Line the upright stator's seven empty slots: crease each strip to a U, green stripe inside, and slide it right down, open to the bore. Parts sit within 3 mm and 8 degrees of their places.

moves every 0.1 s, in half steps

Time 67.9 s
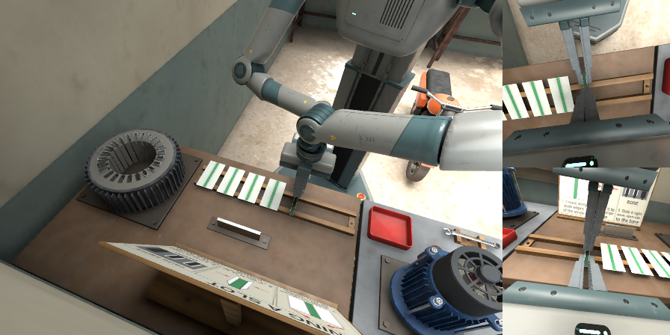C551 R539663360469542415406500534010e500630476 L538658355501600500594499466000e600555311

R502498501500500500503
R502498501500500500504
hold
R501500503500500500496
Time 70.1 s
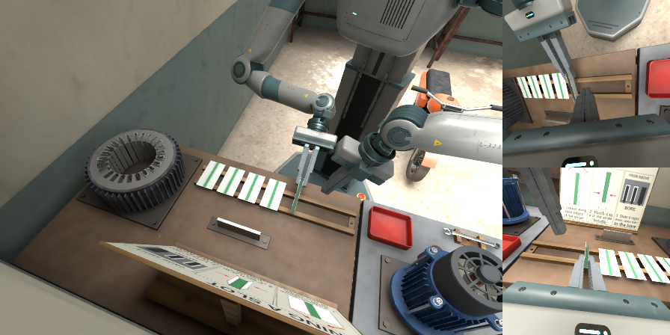C551 R540656361469542415406500534011e498629476 L553644349469595511589533468000e643550302

hold
hold
R490482506493504487500
R476464508486510475500
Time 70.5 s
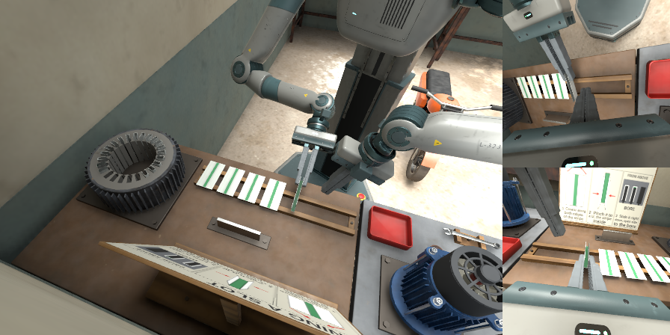C551 R539655361470542414406504535011e498629476 L553644349470595511589532468000e643550302

R457446509480516456500
R442436508475520444500
R419428507473526431500
R406424507473530423500
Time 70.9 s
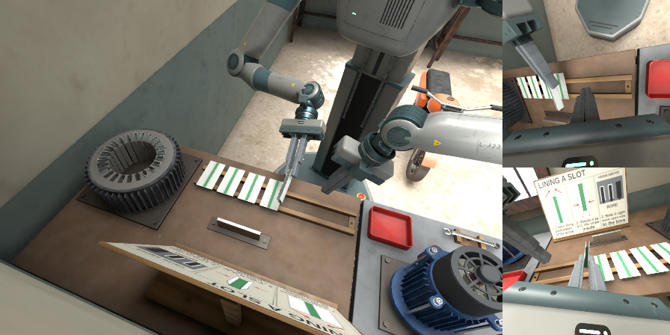C551 R529644362473540413419539543011e494628484 L553644349470595511589532468000e643550302

R391422506474532416500
R384424507477534415500
R376426505478536416500
R373430506483538416500
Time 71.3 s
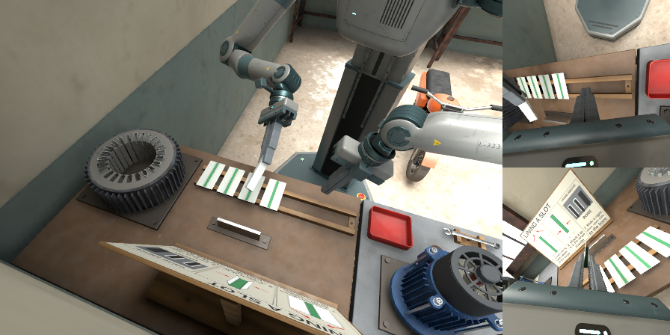C551 R509632362476542413459577548011e486622493 L553644349470595511589532468000e643551302

R367434505486540418500
R365438504490542420500
R361442502491546423500
R360446501494548425500
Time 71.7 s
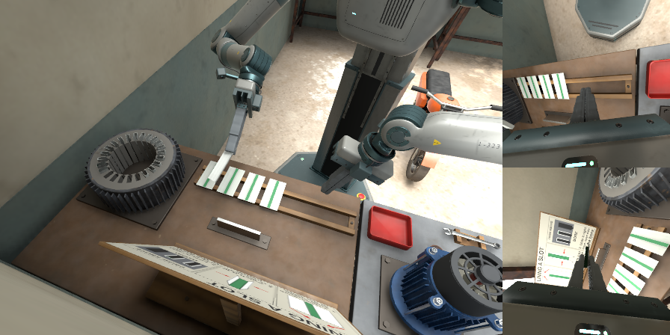C551 R485622363475548416511588547011e478615497 L553644349470595511589532468000e643550302

R358452500496550426500
R358454500497552428500
R357460502496554430500
R355462501498558431500
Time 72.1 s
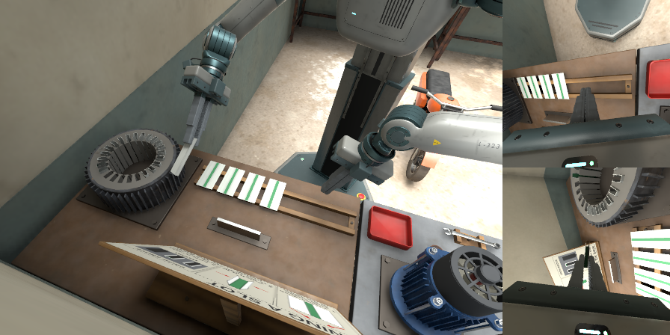C551 R461615362474558423560573534011e473610493 L553644349470595511589532468000e643550302

R355468501499562434500
R356474499499566434500
R359482498499568436500
R360490499500572439500
